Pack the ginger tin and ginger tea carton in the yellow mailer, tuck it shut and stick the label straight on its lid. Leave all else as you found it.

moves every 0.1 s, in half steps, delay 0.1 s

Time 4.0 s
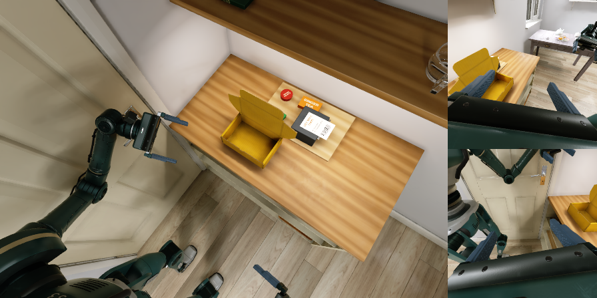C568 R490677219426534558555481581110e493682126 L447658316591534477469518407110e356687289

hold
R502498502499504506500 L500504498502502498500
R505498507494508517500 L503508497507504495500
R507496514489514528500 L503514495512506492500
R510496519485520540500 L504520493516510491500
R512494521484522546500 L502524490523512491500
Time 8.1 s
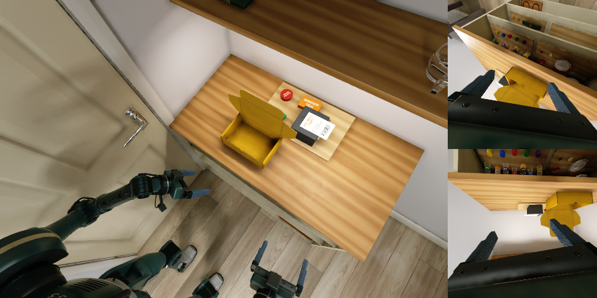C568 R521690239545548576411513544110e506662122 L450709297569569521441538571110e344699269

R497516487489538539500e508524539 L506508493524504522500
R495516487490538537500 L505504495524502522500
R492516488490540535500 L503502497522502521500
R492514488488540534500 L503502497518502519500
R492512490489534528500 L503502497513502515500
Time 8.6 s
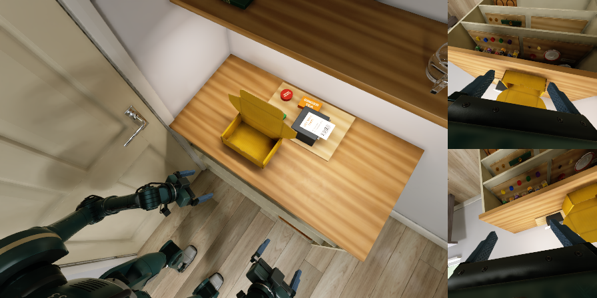C568 R519694236547570553432490573110e507670133 L452711295556575535439510578110e352699272

R494510492493528521500 L502500498510500512500
R495508495495518511500 L502500498506500508500
hold
hold
hold
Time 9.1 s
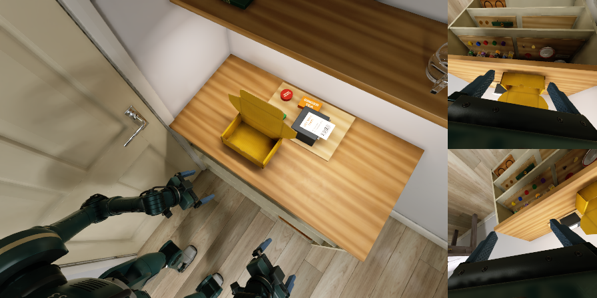C568 R518696234545579542448485584110e506675141 L452711295551577540439500579110e356699273

B501499502
B503496509
B505492518
B508489527
B511485536
B514482544
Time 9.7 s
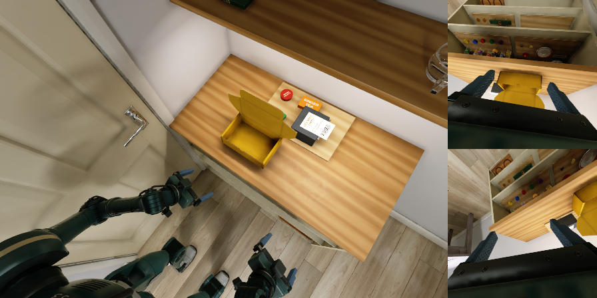C568 R519696240543579544444485581110e512675145 L450711297549577542435500576110e356699270

B516478552
B518476558
B520474564
B523472570
R500500502 B524470574
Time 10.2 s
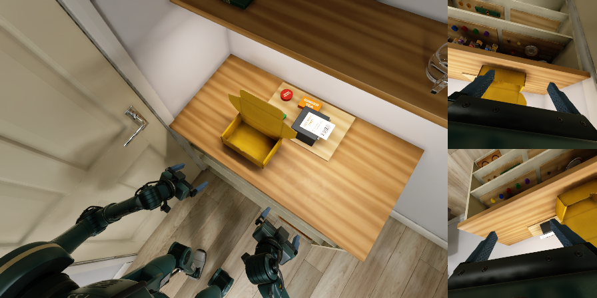C568 R521696266532579553427485566110e538675176 L441711306538576552420500559110e355699258

B525468578
B526467581
B527467583
B527467582
B527467582
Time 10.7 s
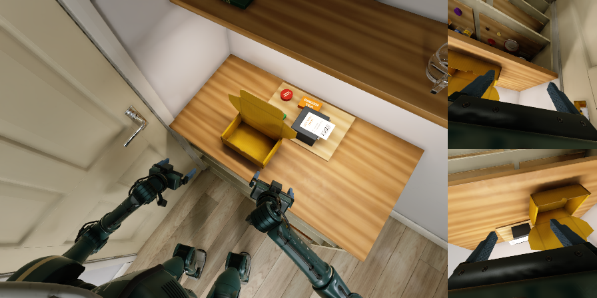C568 R515696301515579560410485542110e558675220 L427711315521577561406500533110e359699243

B526468581
B525469578
B524470574
B523471570
B521473565
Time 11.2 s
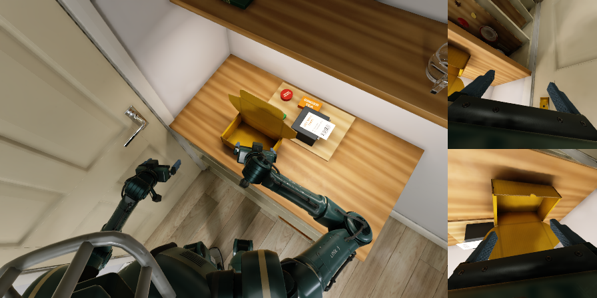C568 R499696331497579561402485514110e563675266 L410711319503577564400500504110e366699231

B518476559
B516479553
B514482545
B511485537
B508488528
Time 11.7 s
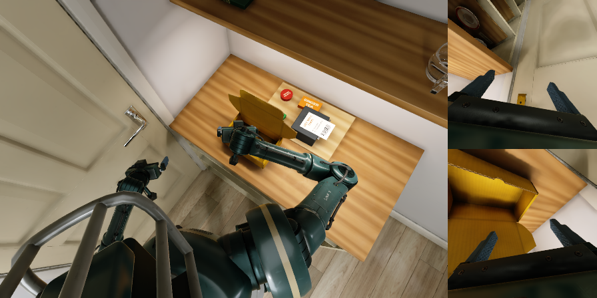C568 R483696349485579559401485494110e559675295 L398711319490577563401500484110e372699224

B506492519
B503495510
hold
hold
hold
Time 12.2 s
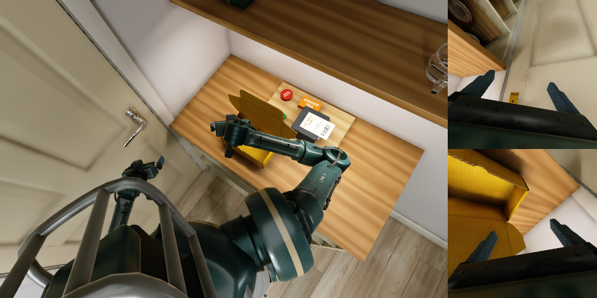C568 R479696352482579559402485489110e558675301 L396711319486577563402500479110e374699223

hold
hold
hold
R506472501501504506500
R512440503501510513500
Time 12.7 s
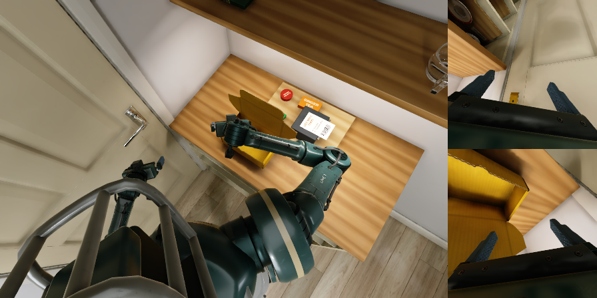C568 R479696352482579559402485489110e558675301 L396711319487577563402500479110e374699223

R521408507501512521500
R530388511502514529500
R539380517503514533500
R544388522506514536500
R549412536508518537500
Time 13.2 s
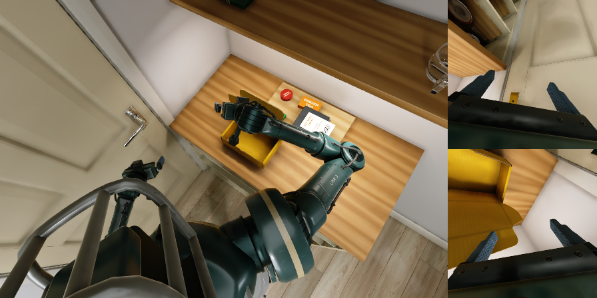C568 R487668355470572563408462500110e565667301 L396711319487577563402500479110e374699223

R554438551509520535500
R557466566509520535500
R561492573510520537500
R566522570511520541500
R572546561509522543500
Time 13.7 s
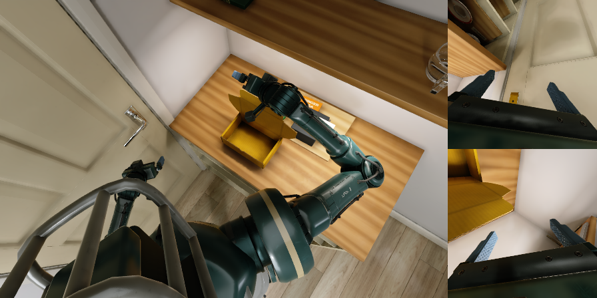C568 R504659372459551575431429511110e574669287 L396711319487577563402500479110e374699223

R585564552503524540500
R592574545495524532500
R594580546482522525500
R590582547470518516500
R580582545461508499500
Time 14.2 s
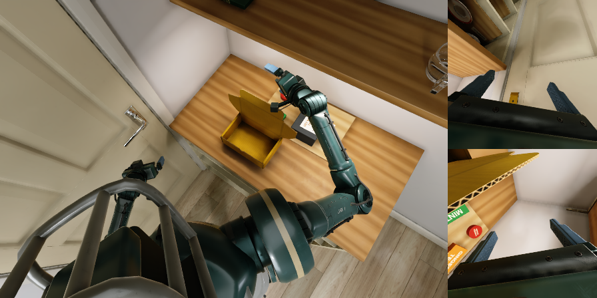C568 R528678386461549578457416531110e571680276 L396711319487577563402500479110e374699223

R572580535456498484500
R569574520460494470500
R569570505463490463500
R567564493467488458500
R565558486467486456500
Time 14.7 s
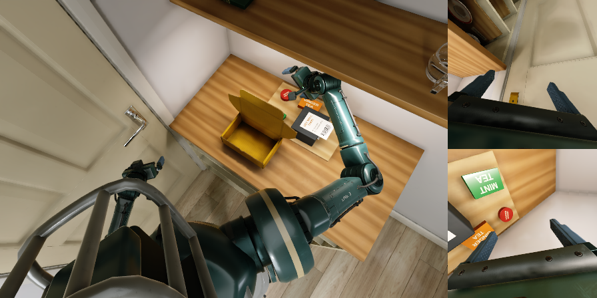C568 R546698390476581553435446553110e575666288 L396711319486577563402500479110e374699223

R564554482467486456500
R559552483469488456500
R551558485468488458500
R539562490470490460500
R525560497479494473500
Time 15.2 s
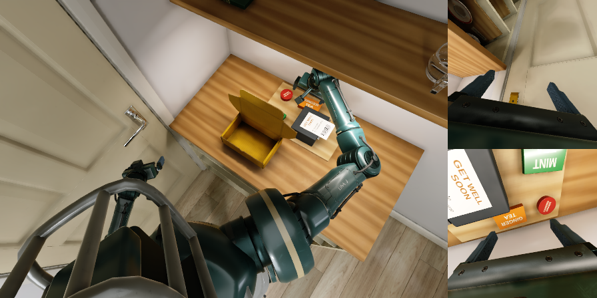C568 R560712386504596527417488555110e572662296 L396711319486577563402500479110e374699223

R512550503491496486500
R504530501497498495500
hold
hold
hold
R510520500500502500500
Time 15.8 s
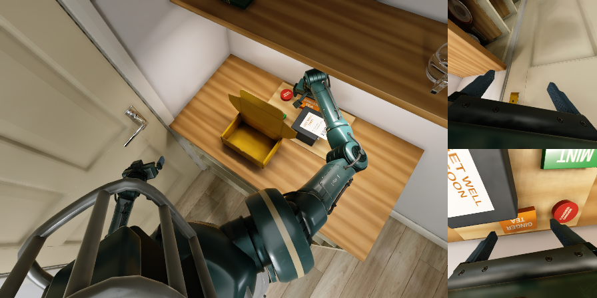C568 R563721387513597521415500553110e566666301 L396711319487577563402500479110e374699223

R520540501
R518552500500502500500
R512550503
R505540503
R501528504
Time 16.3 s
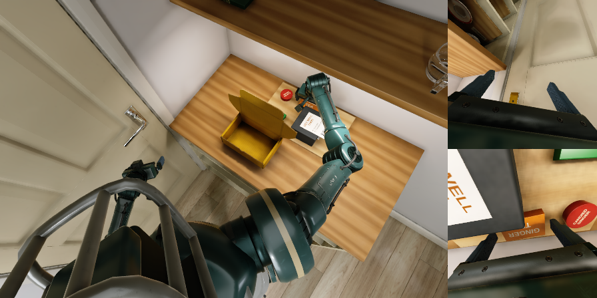C568 R566732387513597520416500554110e563669301 L396711319487577563402500479110e374699223

R500514502
hold
R500504500
hold
hold
R502500502498500500478
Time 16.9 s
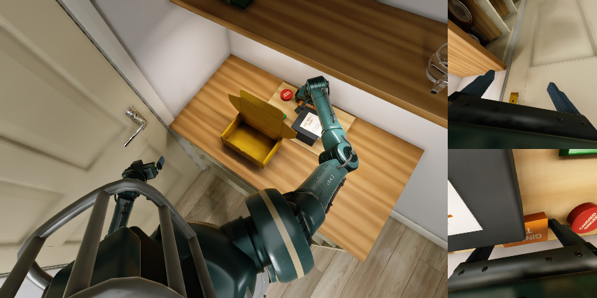C568 R566734388513597521416499554110e562670302 L396711319487577563402500479110e374699223

R501496504
hold
hold
hold
R502498500500500500497
hold
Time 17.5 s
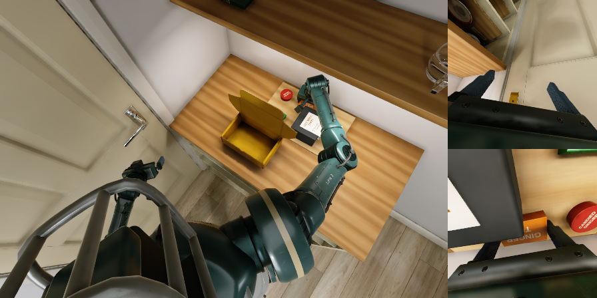C568 R566733388513597520416500554089e561669303 L396711319486577563402500479110e374699223

hold
hold
R498472500
R500442498501500496500
R515420497502498484500
R532412493500496471500
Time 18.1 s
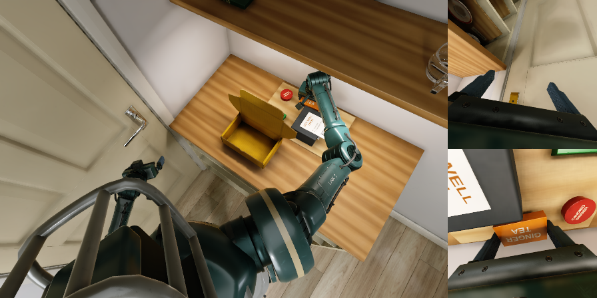C568 R567725388515597521416502554089e564667302 L396711319487577563402500479110e374699223

R548414480498492463500
R558422462499490461500
R554440434496490464500
R545454412491492467500e565422449
R523468390487492468500e560390450
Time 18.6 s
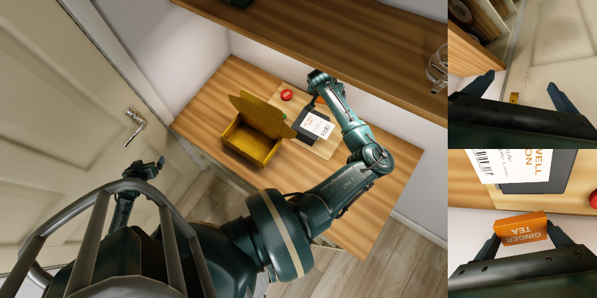C568 R580705377545587521417531547089e576656295 L396711319487577563402500479110e374699223

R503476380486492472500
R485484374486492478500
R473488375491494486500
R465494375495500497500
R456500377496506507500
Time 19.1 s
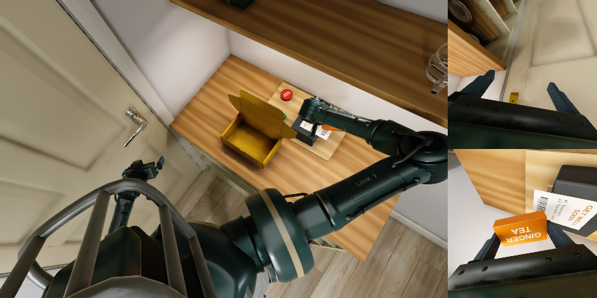C568 R576700341561577517423552537089e584614286 L396711319486577563402500479110e374699223

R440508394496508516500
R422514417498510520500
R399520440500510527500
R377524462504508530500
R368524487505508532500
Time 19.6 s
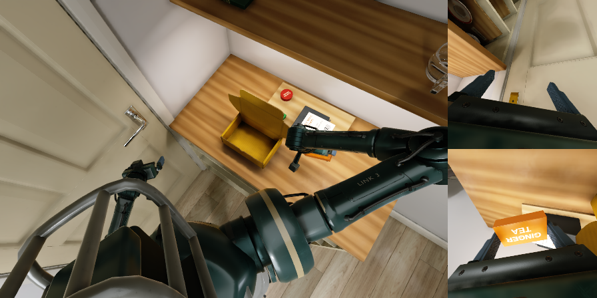C568 R553704321546588514417537543089e585615285 L396711319486577563402500479110e374699223

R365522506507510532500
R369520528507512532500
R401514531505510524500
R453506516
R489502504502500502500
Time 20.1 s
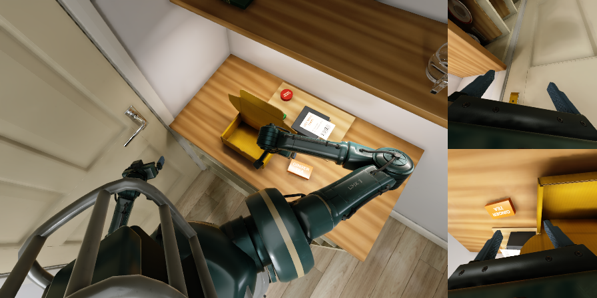C568 R526707325527595515415516551087e582649289 L396711319486577563402500479110e374699223

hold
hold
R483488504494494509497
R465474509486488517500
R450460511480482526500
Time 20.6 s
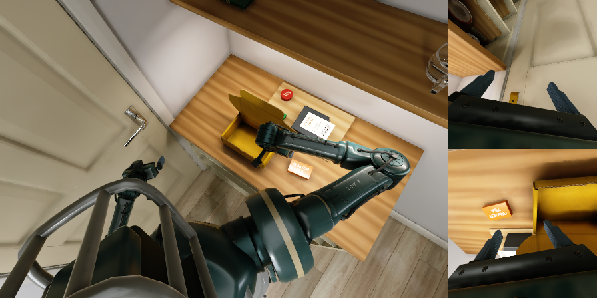C568 R522705326520597512412512546084e581651290 L396711319486577563402500479110e374699223

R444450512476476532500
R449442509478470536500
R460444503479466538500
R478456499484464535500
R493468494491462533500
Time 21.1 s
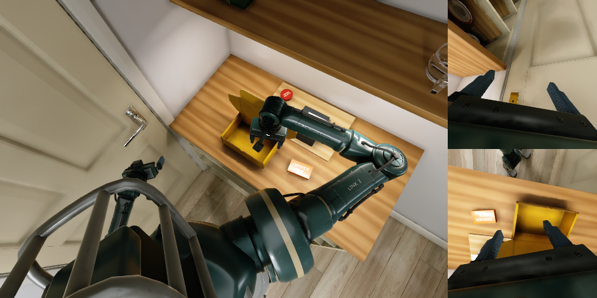C568 R511691327488599494402490519084e581648292 L396711319487577563402500479110e374699223

R504482491495456530500
R512494490501452525500e521366478
R519506488504452517500e510364482
R528516486510452510500
R541526481515450505500
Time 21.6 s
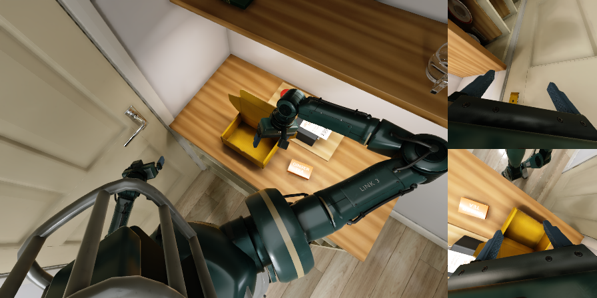C568 R515691324474595486407471477084e585619286 L396711319487577563402500479110e374699223

R554532477518450502500
R559534476520456504500
R559536476523462509500
R558538478526466512500
R555540482526470512500
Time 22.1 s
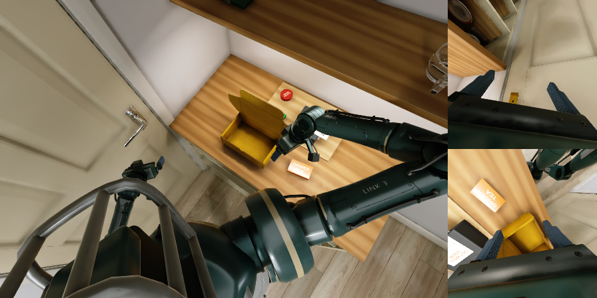C568 R528699319473596493423474441084e584604278 L396711319487577563402500479110e374699223

R551544483526472510500
R551546485526474510500
R548550486528474511500
R546556488529476509500
R540558488529476509500
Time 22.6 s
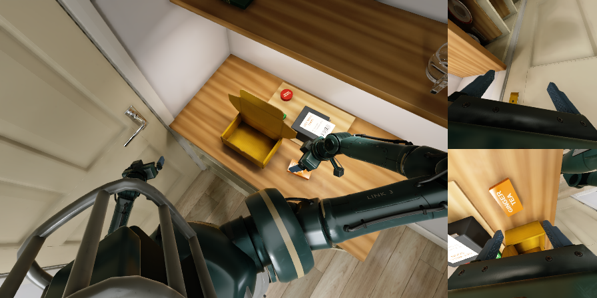C568 R543713315461592511445487418084e587604268 L396711319487577563402500479110e374699223

R537554490527478508500
R528544492521482505500
R520532494516488502500
R509518496
R503506497502498500500
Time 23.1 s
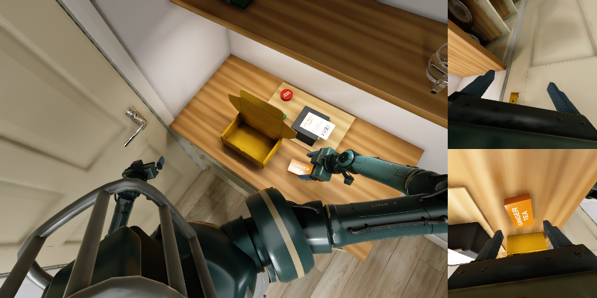C568 R549723314455587522456500410084e591615261 L396711319487577563402500479110e374699223

hold
R500500500
R500504500
R496520501
R491538502
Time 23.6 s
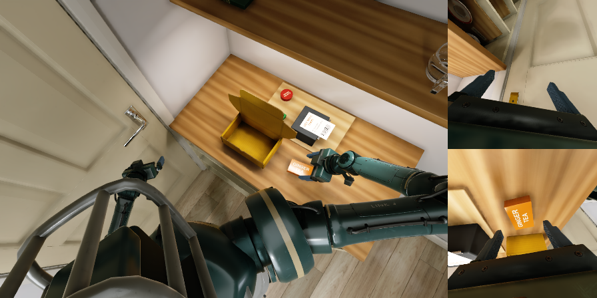C568 R549724313455587522456500410084e591615261 L396711319487577563402500479110e374699223

R489548502
R487546503
R489536504
R493526505
hold
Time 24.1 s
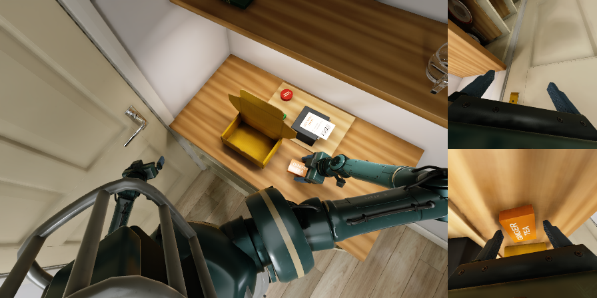C568 R546735314455586522456500410084e591623268 L396711319487577563402500479110e374699223

R498504500
hold
hold
R500500500500498500469
hold
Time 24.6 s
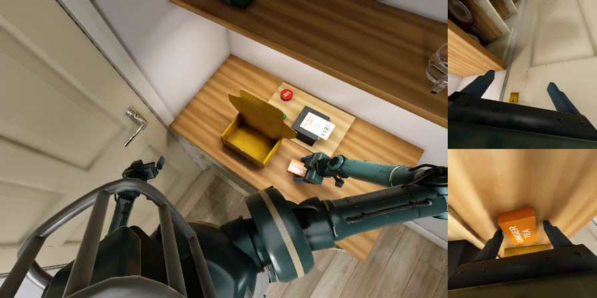C568 R546736314455587522456500410084e591624270 L396711319487577563402500479110e374699223

R500500500500500500500
hold
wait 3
R500500500500500500497
hold
hold
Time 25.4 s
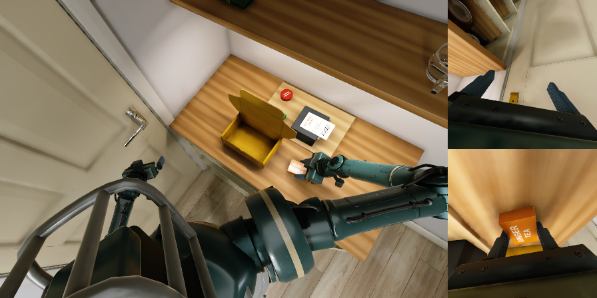C568 R546736315455587522457500410054e591624270 L396711319487577563402500479110e374699223

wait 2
R504474499
R507448497
R505440495497502495500
R495446497494504492500
R475446503491502494500
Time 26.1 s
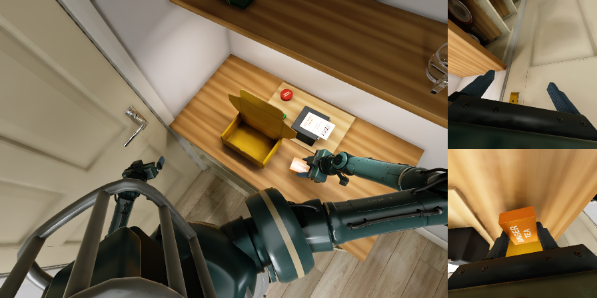C568 R547726314457588521456500410054e591617266 L396711319486577563402500479110e374699223

R453440508491500496500
R432440509488498497500e481456531
R418446510488496499500e481472537
R399460510491494502500
R383472508496492507500
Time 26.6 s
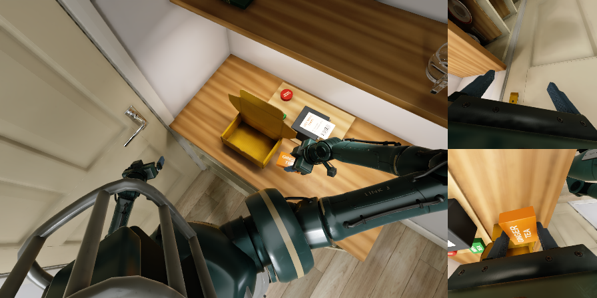C568 R528711315460591510459492409054e586605274 L396711319486577563402500479110e374699223

R371486508501492515500
R368496511506492518500
R367502517511494523500
R368506523515498526500
R373508529517502526500
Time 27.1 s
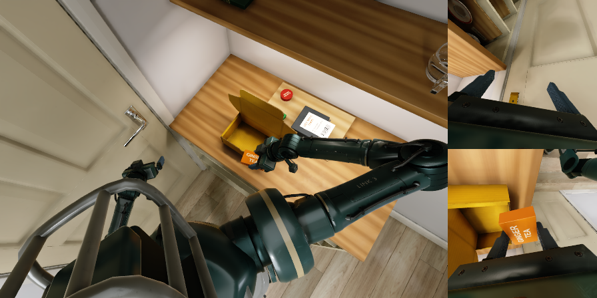C568 R493710319444582513466492406054e586632286 L396711319486577563402500479110e374699223

R383510535519508527500
R402512533519512525500
R419514525517514522500
R437514516516518520500
R450512513514524520500
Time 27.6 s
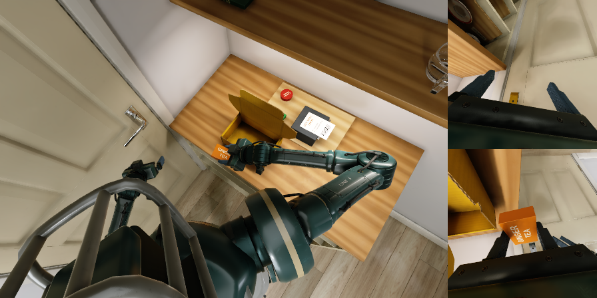C568 R469712326431566529459498409054e578657290 L396711319486577563402500479110e374699223

R469506511514530518500
R487500513513538515500
R504496517511546513500
R519494523510552510500e466574414
R532490524509554506500e459566419
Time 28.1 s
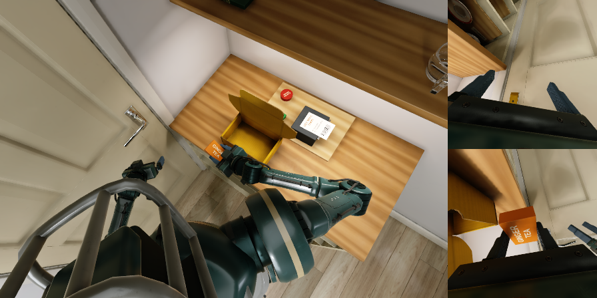C568 R465712331441551563427499432054e569684272 L396711319487577563402500479110e374699223

R536486521505556503500e449562425
R537484517502556500500e437558434
R536482512498556500500e428554447
R535482510494556501500e421550462
R537482508490554500500
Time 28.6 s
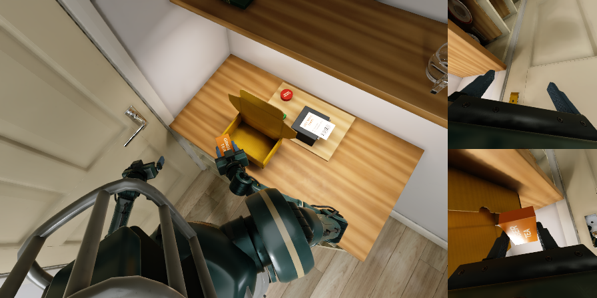C568 R475708335479550584403497478054e552699256 L396711319487577563402500479110e374699223

R539482509485552501500
R542484512479552501500
R550490515475550501500
R557494519473548502500
R561500520470546506500
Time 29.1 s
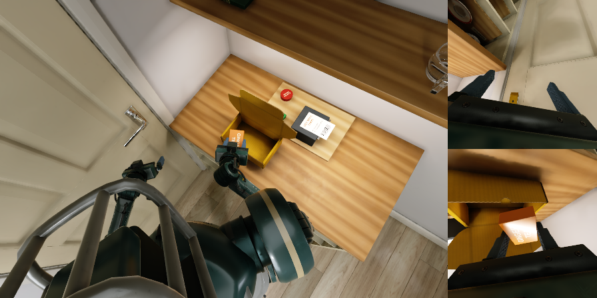C568 R487705338514564576402496521054e534706255 L396711319486577563402500479110e374699223

R561506520467544509500e444506547
R553518518467540511500e446502541
R544528516469534511500e434502522
R529536509477524509500e437502498
R514540503487514505500e452500485
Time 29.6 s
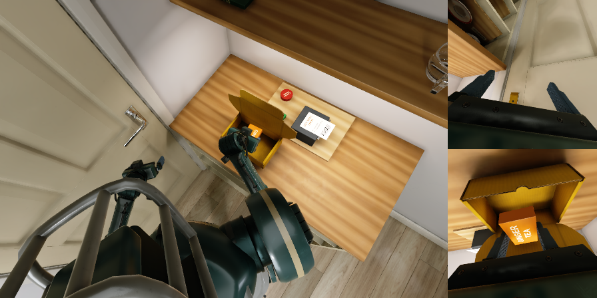C568 R501710343529584545417499555054e517707264 L396711319486577563402500479110e374699223

R506526501494506501500e476500488
hold
hold
hold
hold
R511522505
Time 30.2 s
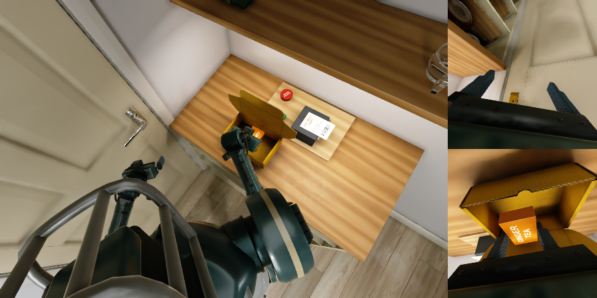C568 R502714343529587540419500559054e510708263 L396711319487577563402500479110e374699223

R523544507500502500500
R521562507
R511566507
R506560508
R505550507
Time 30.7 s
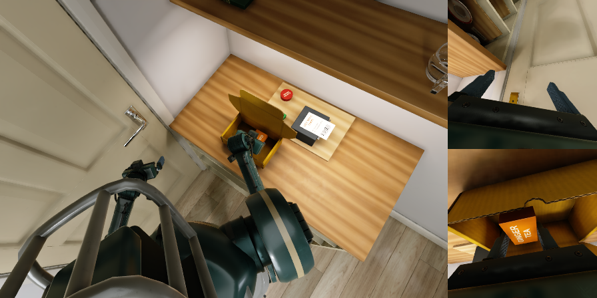C568 R506728345530587540420500560054e513708258 L396711319487577563402500479110e374699223

R503536505
R502524500
R502512500
hold
hold
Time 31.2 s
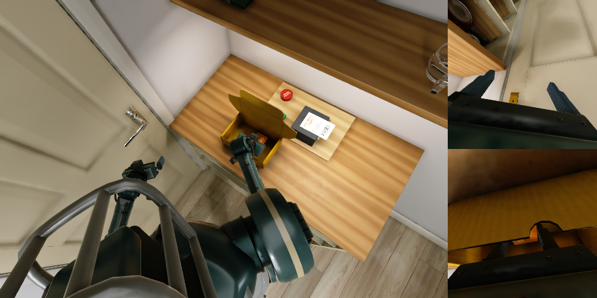C568 R507735346530587540420500560054e515708256 L396711319487577563402500479110e374699223

hold
R500500500500500500513
hold
hold
hold
R498494500
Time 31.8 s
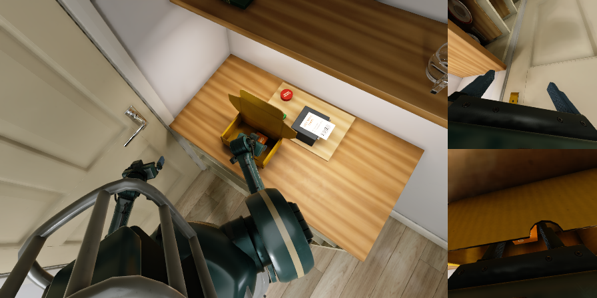C568 R507735346530587540420500560067e515708256 L396711319486577563402500479110e374699223

R498484498
R497468497
R495454495
R494442492e496498516
R492434490e495498521
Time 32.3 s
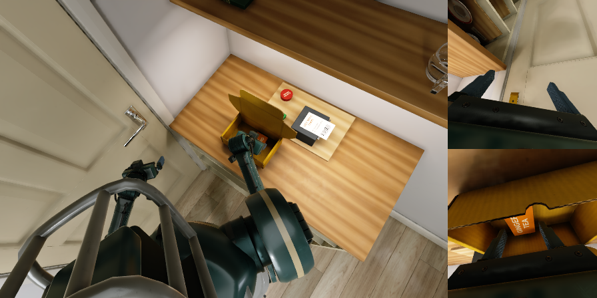C568 R506725345530587540420500560067e513708258 L396711319487577563402500479110e374699223

R494436492
R495450495
R497468497
R498486498
hold
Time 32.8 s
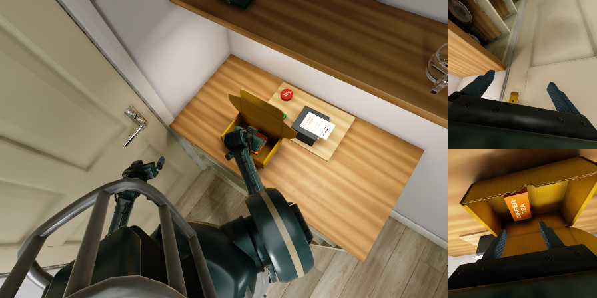C568 R504714343530587540420500560067e511707262 L396711319487577563402500479110e374699223

hold
R523492491510492502517
R547486482517484506500
R565490474522478511500
R570500473526472514500
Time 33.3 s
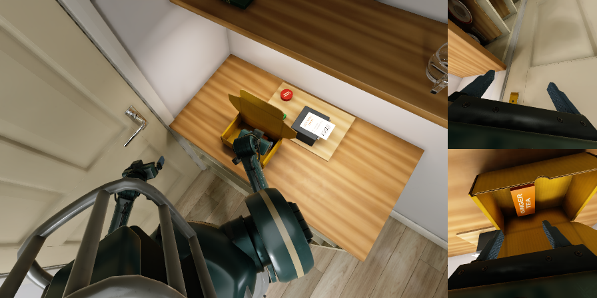C568 R511712341524584549415493553084e517708256 L396711319487577563402500479110e374699223

R562512471525466516500
R550520470522462519500
R540514468520464521500
R538502468520470519500
R543482475518476519500
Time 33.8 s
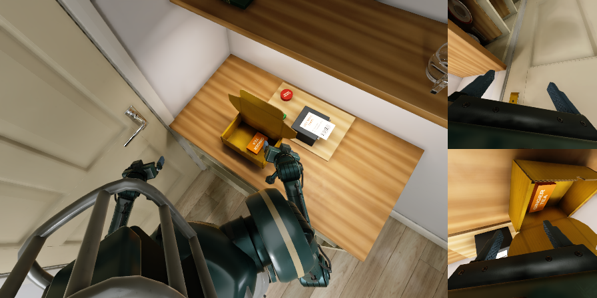C568 R525715332492573568407470520084e540698226 L396711319487577563402500479110e374699223

R551464485518480519500
R553442500517482514500
R555426512514484511500
R547414529508482510500e562468533
R539414544503478507500e558484560
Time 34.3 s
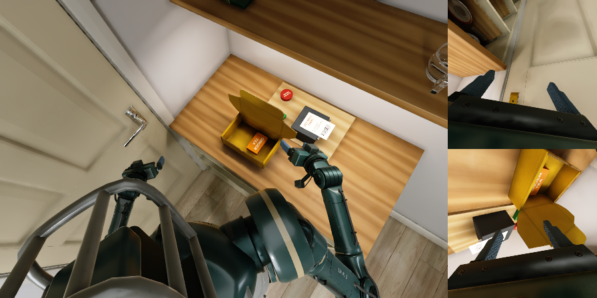C568 R540698332468559574410457496084e564678218 L396711319487577563402500479110e374699223

R536426559499472504500
R533446573493470503500
R523466589491468504500
R508480600490466506500
R486492608492468510500
